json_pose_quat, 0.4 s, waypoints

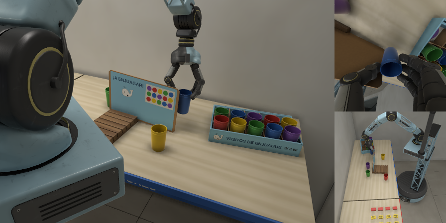R 642 304 169, -13 -22 -97, 84 -54 1, 50, tips 0 -35 175, 30 31 177, 0 38 179, -30 31 177. Base. Camera 47 -386 584, 53 70 -49, 82 -58 5
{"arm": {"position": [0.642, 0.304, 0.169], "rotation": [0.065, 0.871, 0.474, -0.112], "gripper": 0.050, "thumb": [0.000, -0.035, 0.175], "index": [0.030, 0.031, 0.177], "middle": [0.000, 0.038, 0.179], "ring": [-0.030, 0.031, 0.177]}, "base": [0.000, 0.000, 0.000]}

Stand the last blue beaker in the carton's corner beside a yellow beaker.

{"arm": {"position": [0.711, 0.249, 0.200], "rotation": [0.090, 0.744, 0.655, -0.100], "gripper": 0.035, "thumb": [0.000, -0.029, 0.174], "middle": [0.000, 0.029, 0.177]}}
